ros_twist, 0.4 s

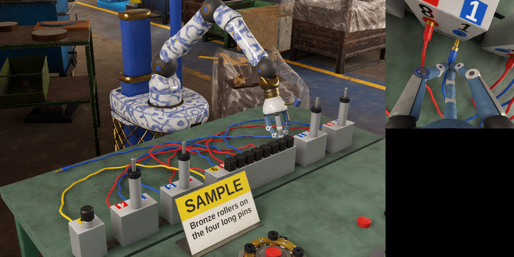R 642 104 57, 36 0 -93, -18 -98 -7, 0, tips 0 -11 148, 6 4 149, -2 4 145. Base. Camera 1649 -1074 764, -72 56 -40, 61 79 -1

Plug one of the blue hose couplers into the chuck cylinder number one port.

twist: {linear: {x: 0.033, y: 0.001, z: 0.002}, angular: {x: 0.00, y: 0.00, z: 0.00}}
gripper: {position: 0.026}
thumb: {thumb_x: 0.000, thumb_y: 0.000, thumb_z: 0.000}
index: {index_x: 0.000, index_y: 0.000, index_z: 0.000}
middle: {middle_x: 0.000, middle_y: 0.000, middle_z: 0.000}
cmd_vel: {linear: {x: 0.000, y: 0.000}, angular: {z: 0.000}}
